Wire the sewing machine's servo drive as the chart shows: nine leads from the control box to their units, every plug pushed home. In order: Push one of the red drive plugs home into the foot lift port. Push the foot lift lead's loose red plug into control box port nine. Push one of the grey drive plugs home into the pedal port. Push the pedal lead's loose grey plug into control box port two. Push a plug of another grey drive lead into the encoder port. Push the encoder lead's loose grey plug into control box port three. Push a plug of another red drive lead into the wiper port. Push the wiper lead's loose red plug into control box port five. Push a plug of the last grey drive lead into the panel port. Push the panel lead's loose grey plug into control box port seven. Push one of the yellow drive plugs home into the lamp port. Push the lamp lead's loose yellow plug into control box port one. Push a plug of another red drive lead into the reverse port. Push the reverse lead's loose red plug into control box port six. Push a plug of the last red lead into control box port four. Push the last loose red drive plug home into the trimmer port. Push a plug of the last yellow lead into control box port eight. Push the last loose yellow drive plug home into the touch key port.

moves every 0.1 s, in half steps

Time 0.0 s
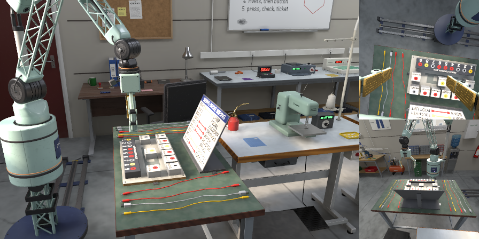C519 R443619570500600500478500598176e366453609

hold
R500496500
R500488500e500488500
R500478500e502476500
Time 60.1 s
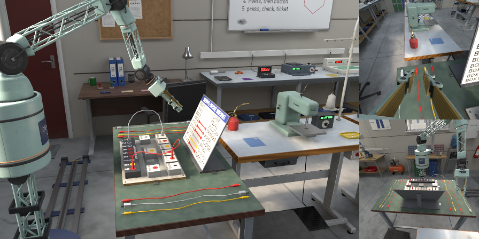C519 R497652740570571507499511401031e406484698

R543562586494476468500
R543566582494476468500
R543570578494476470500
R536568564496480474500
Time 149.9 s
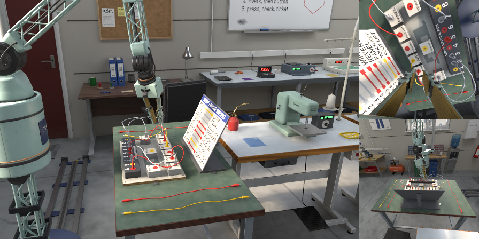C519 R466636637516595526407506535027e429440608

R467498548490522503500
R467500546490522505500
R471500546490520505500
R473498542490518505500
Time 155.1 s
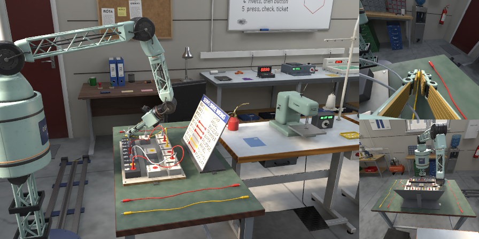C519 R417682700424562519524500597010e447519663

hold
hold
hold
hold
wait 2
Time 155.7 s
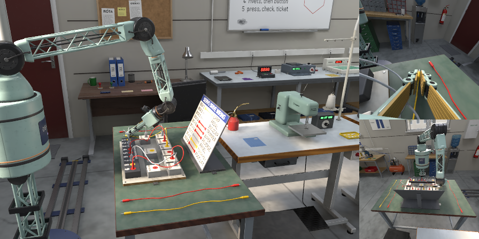C519 R417682700424562519524500597009e447519663

R500494500
R500482500
R500452500500502498500
R502422500500502496500
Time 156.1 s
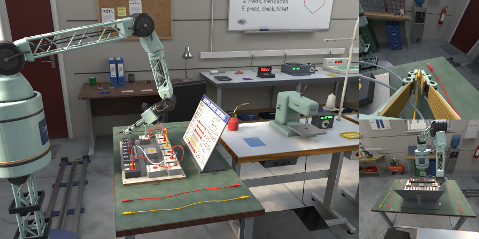C519 R417677700424562520525500597009e446514663

R502398500500504494500
R502392502500506492500
R500392502501510490500
R502396502501514486500
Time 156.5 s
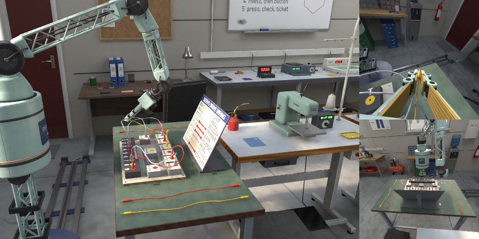C519 R417652700433569526532496595009e440487659

R504410500501522484500
R508424498499528482500
R510440493497530480500
R511450487495528480500
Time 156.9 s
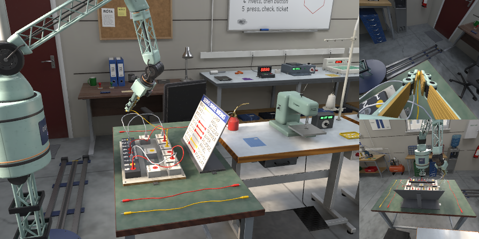C519 R419637699451578538551491586009e430461650

R509462483493528480500
R511470481489528479500
R509474479485528479500
R507478476483528479500
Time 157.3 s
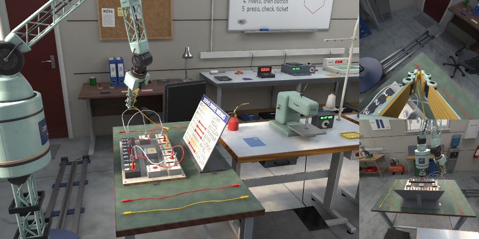C519 R421630695472587540567488574009e419445646

R506484474481526479500
R506488470479526479500
R508492467477526481500
R508494465475526482500
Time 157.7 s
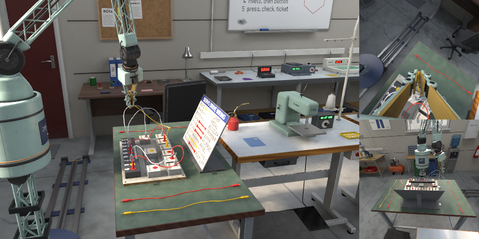C519 R423628687492595531578487561009e408434647

R510496465473524482500
R508498465473524482500
R510498465471524482500
R508500463469524484500
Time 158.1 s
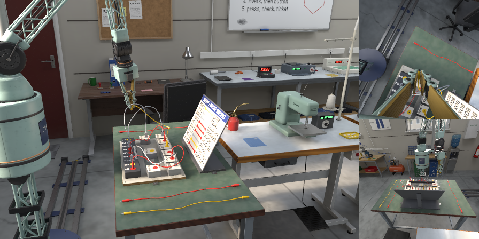C519 R425627680508599513587487548009e399429652

R508504463469524486500
R508506465469524486500
R502512464467524490500
R508508471467524490500
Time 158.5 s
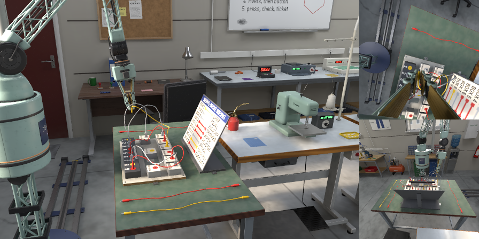C519 R426628672515599493593488536009e393430660

R506514472467524492500
R507514476468524494500
R509516479470524496500
R511520483470526496500
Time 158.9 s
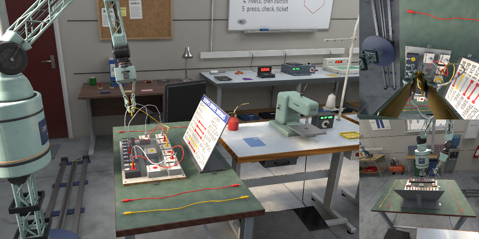C519 R427631665514593466598492518009e393437671

R513526485470526500500
R511532489472526502500
R510546495474528506500
R508562500476528507500
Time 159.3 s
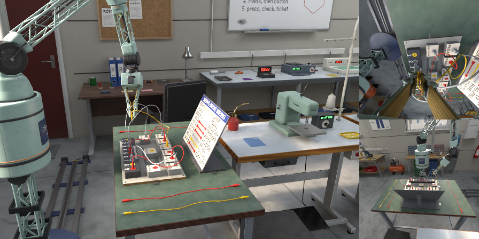C519 R429638663502584446600497498009e400453681

R506584502480524507500
R504598500488518505500
R502586500496508500500
R502564500502502498500
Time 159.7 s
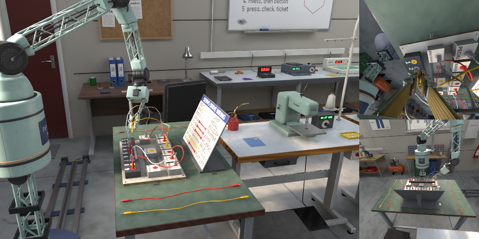C519 R430657663491578438599500487009e411477689

R498540500504500498500
R494528500
R486516503
R476508505
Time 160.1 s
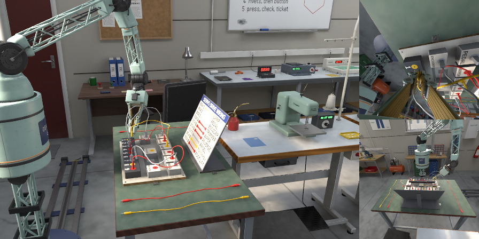C519 R428662663492579439599500486009e412482691

R472502506
R470500506
R480500503
hold
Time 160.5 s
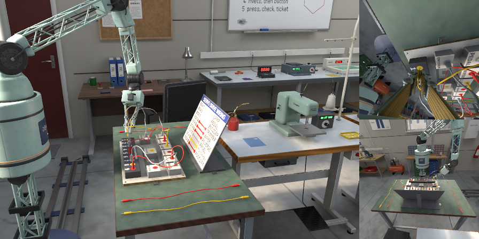C519 R423662665493579439599499487009e409481694

R500500500
hold
hold
hold
R502504500498500500500
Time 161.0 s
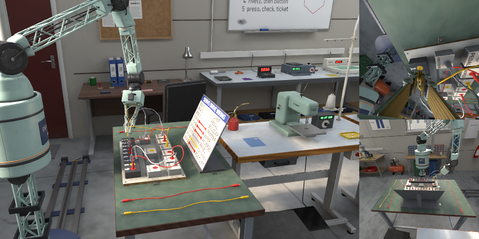C519 R423662665492579439599500487009e409482694

R502508500
R502510500
R500510498
R500512498
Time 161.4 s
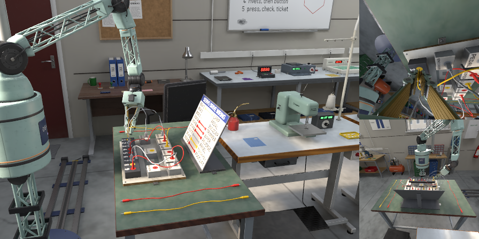C519 R423664665492578438599500486009e410484695

R500514500
R500514500
R500518500
R500518500
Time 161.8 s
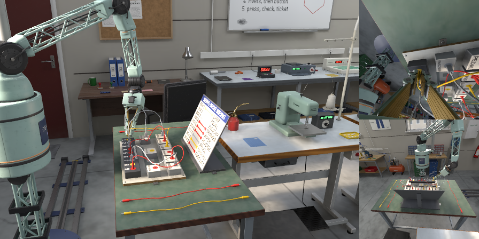C519 R423666665492578438599500487009e410487696

R500520500
R500516500
R500512500
R500504500
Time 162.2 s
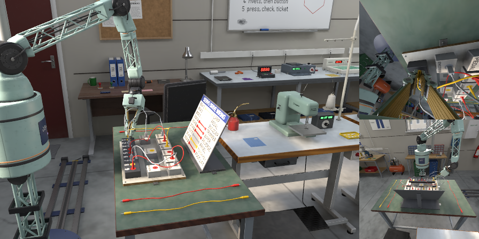C519 R423668664492577437599500487009e410488696

R500496500
hold
R500496500
hold
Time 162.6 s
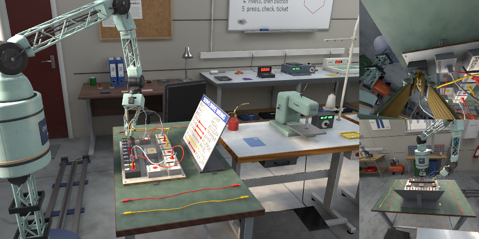C519 R423667664492579439599500487009e410486695

hold
R500496500498500500510
hold
hold
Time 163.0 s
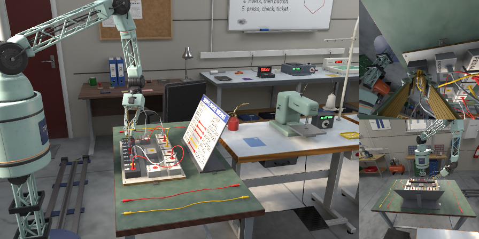C519 R423667664492578438599500487019e410486695

hold
R500498504
R500492508
R501474520
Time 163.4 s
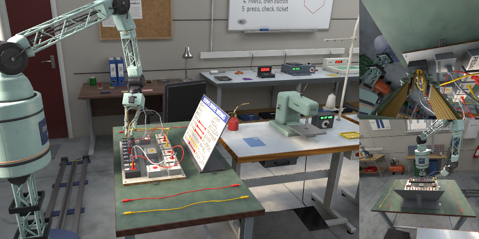C519 R423666665492578438599500487019e410486696

R504448540
R508428558502500498508
R508418564506502496500
R508412562512506493500
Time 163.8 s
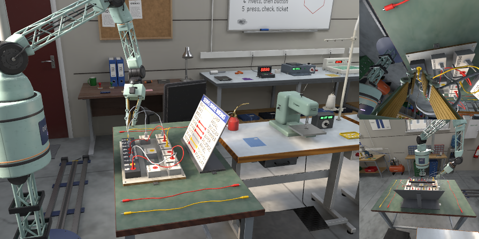C519 R424655674493579439599499487019e403475695

R512408557519508489500
R518418537525512488500
R530438506529516488500
R547454477531518486500
